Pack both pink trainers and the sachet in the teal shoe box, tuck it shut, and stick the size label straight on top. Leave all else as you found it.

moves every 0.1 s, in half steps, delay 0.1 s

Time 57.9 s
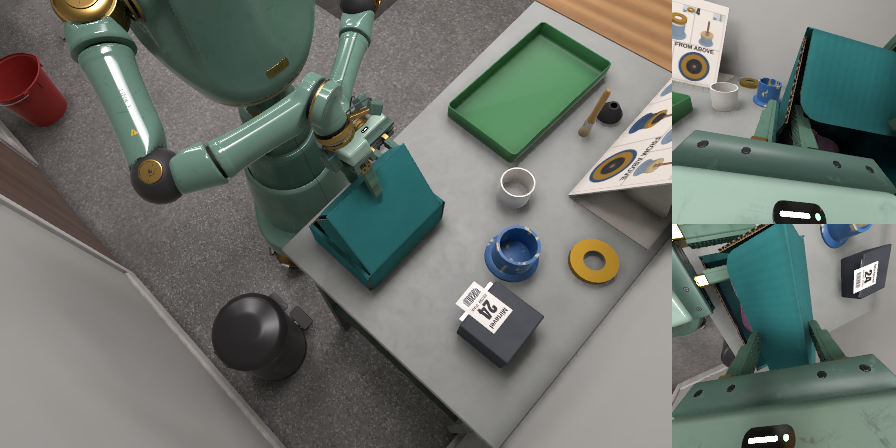C566 R486720363529591471564459435066e404671348 L507732379571503430429502429022e485721487

L450498553499500502500
L452496552
L482498547
L518500548e524494544
L549502557
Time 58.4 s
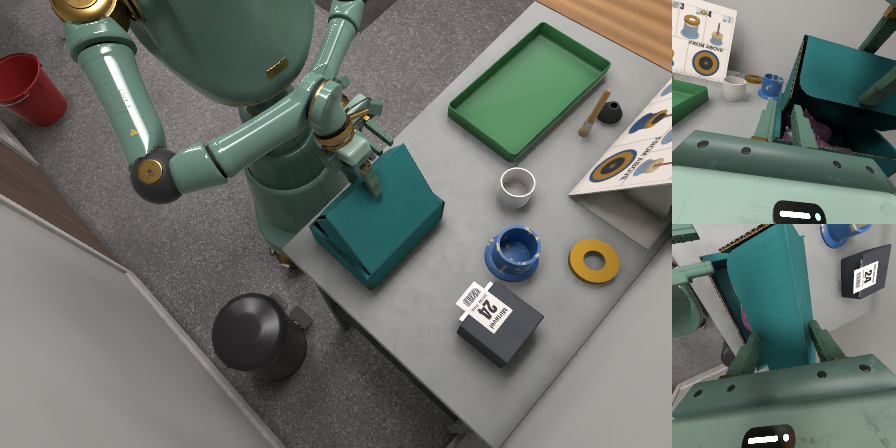C566 R486720363529591472564459435066e404671348 L498732392571504429429501429022e480722498

R499502502 L567500567502500501500
R495514504 L576490553508504506500
R492530507500498500500 L574478527515508510500e570468543
R491540509 L570468501521510516500e573468516
R492542507 L561462478526512518500e569470493
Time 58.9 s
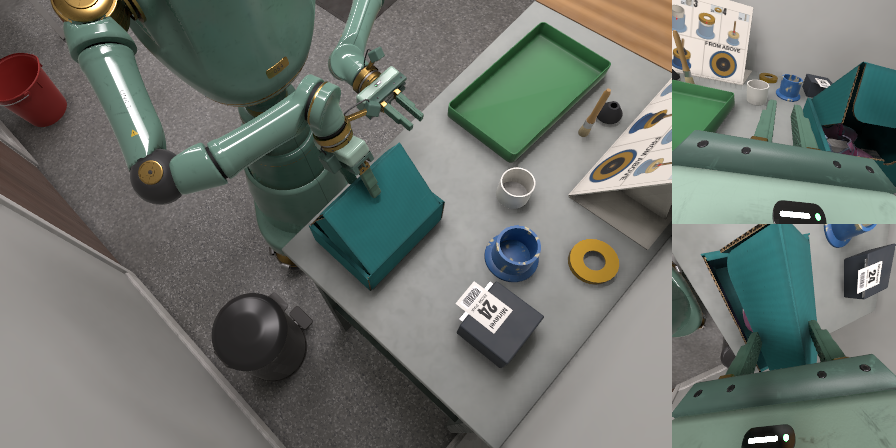C566 R484723364529591471564459436066e403673348 L516729404567513427426502432022e495716513

R493542505 L556458471528514519500e570468478
R493544505 L553458472528514519500e572462470
R494538503499500502500 L549456476529514522500e572458466
R496530503 L542454479529514522500e569454464
R497518501 L534452486530514520500e566450465
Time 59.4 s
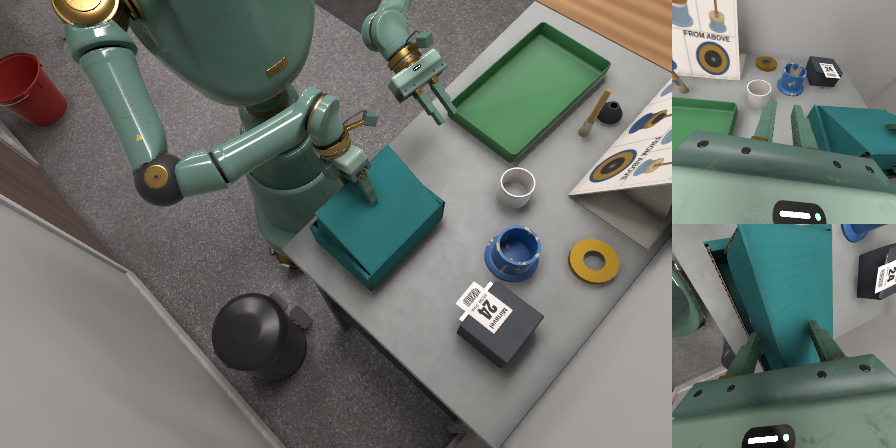C566 R483733366529591471565459436066e401678350 L531717397553543427418504442022e514707508

L529448493530514520500
L525442500529514522500
L519442503527514521500
L513450505525512518500
L509462505519510515500
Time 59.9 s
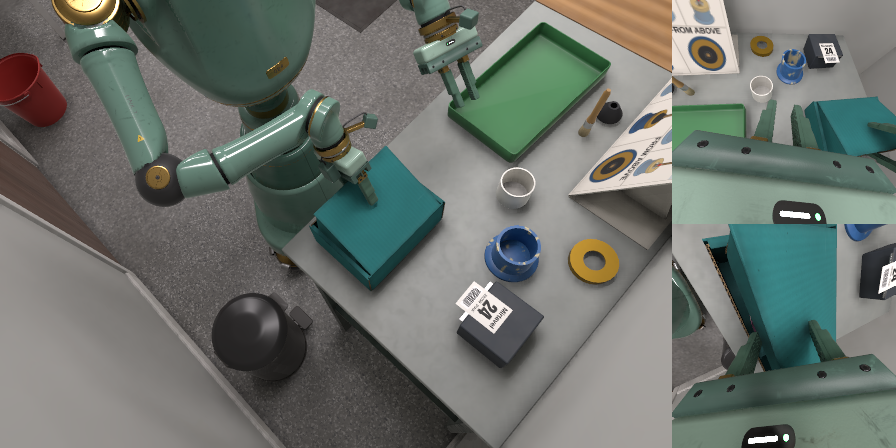C566 R483734366529591471565459436066e401679351 L538702397535568436411502454022e529693499

R499502502502500501500 L504478505
hold
L498500499502500501500
hold
hold
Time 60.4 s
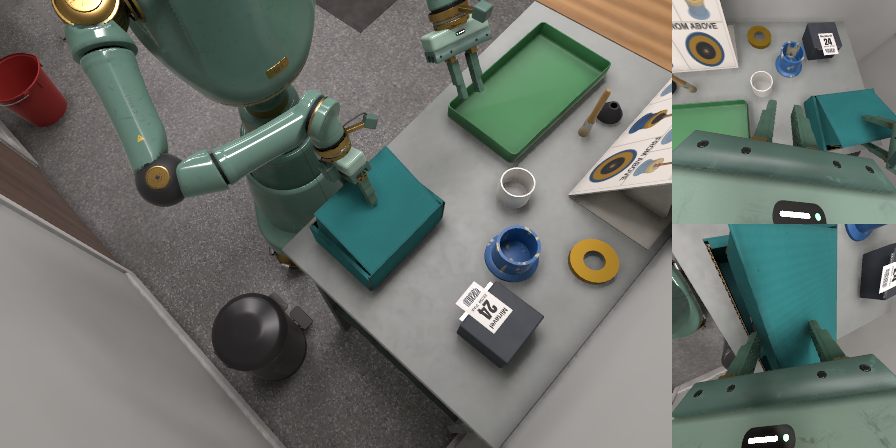C566 R483734366529591471565459436066e401679351 L539698397529574440410500457022e533687495

hold
hold
R496504503506500505507
R492508507515502515500
R491510509520502522500
R490512511525500526500
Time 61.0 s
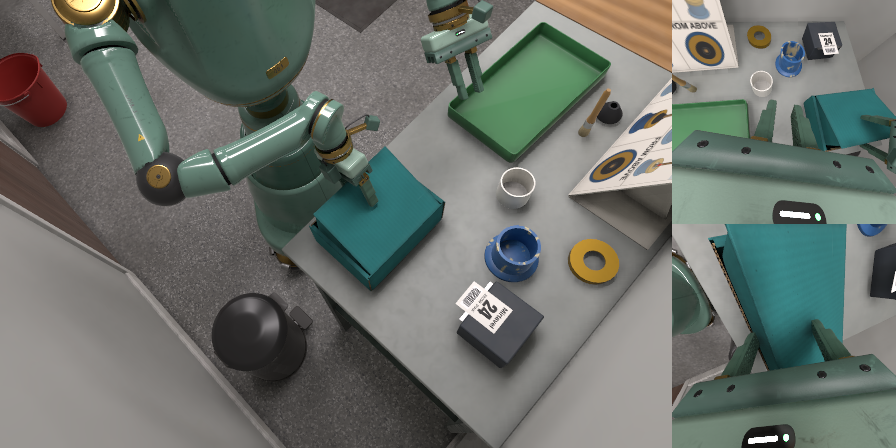C566 R482735367523595477567468433074e402679351 L539699397529574440410500457022e533687495

R491512509527500526500
R494512508527500526500
R495512506524500524500
R497512505519500519500
R496512503515500515500
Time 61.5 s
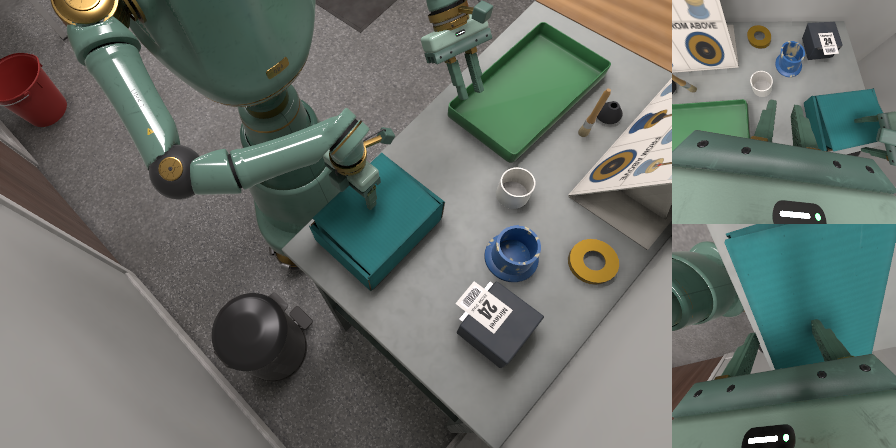C566 R480738369500600499571499429074e409676353 L539699397529574440410500457022e533687495

R496510503513500514500
R497512501511500510500
R499512502508500506500
R499512502504500505500
R499512502503500504500
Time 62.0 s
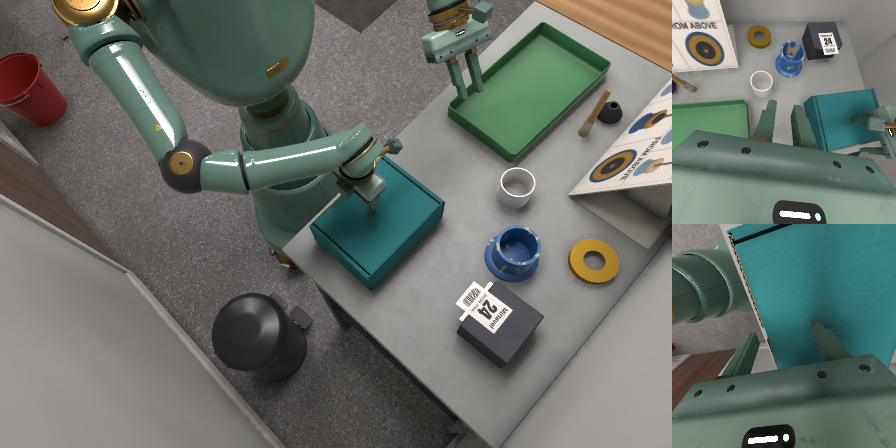C566 R480741369491599509570512430073e413677355 L539699397529574440410500457022e533687495

R500500500500500500500
hold
R500500500500500500500
hold
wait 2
R501476498494500495500
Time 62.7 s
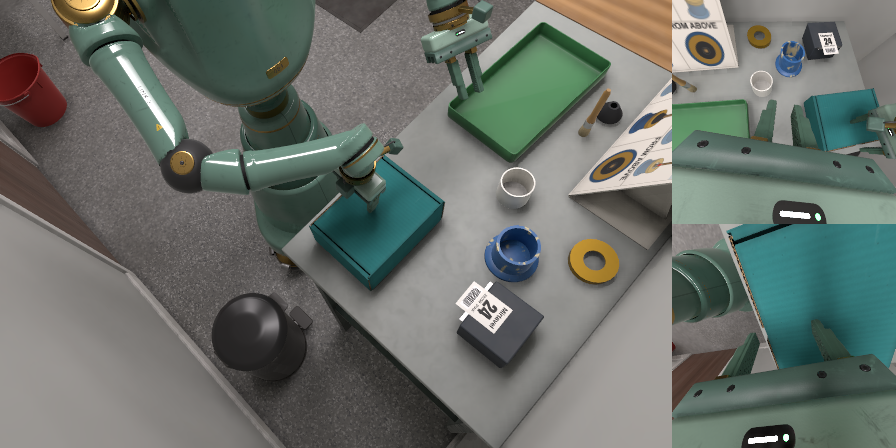C566 R480741369491599509570512430073e413677355 L539699397529574440410500457022e533687495

R504454497488502489500
R504450497487502486500
R501462498489500490500
R501480498
R501494498498500499500
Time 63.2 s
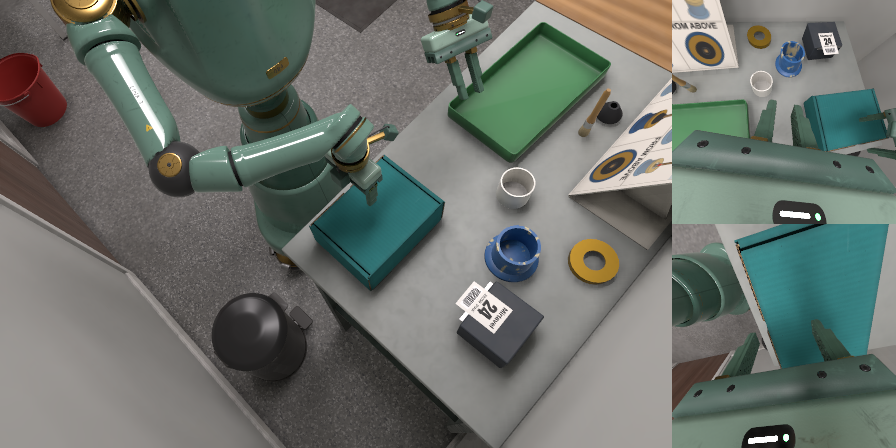C566 R480733368499600501570501428073e410673352 L539699397529574440410500457022e533687495

hold
hold
R499498502
hold
B501500501
B506502505
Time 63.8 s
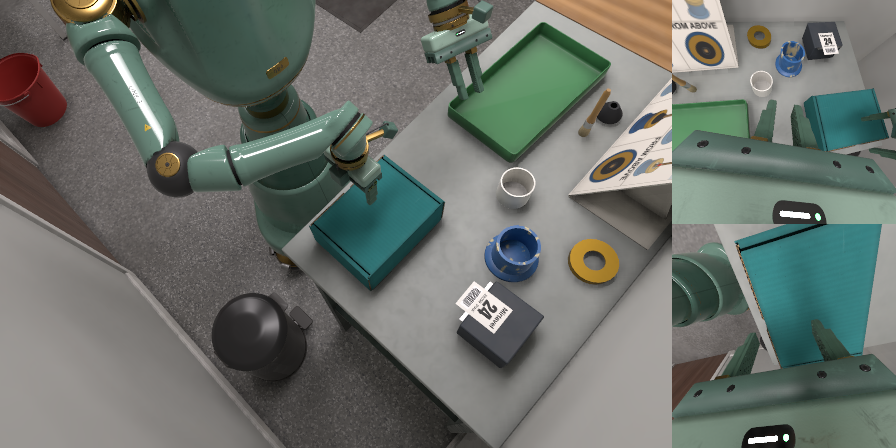C566 R481731368500600500570500429073e410672351 L539699397529574440410500457022e533687495

B512504510
B517506514
B520507517
B522508519
B522508519
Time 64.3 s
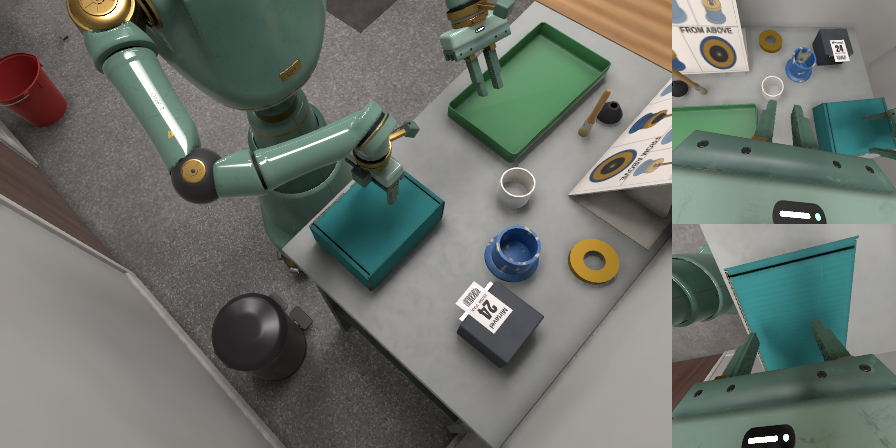C566 R492731367500600500573500432073e421672348 L550699399532574441412500453022e538687496

B521507517
B517506514
B512504511
B506502505
hold
